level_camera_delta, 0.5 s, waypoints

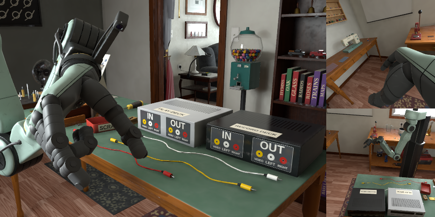R -68 156 337, 60 66 -45, -59 -2 -81, 53, tips 20 7 149, 20 104 150, 8 53 89, -13 48 80. Base. Camera 405, 0 26 97, 100 1 0

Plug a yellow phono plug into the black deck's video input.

R486533631490474544475t502517480i502479480m500499500r500500500 B500500500
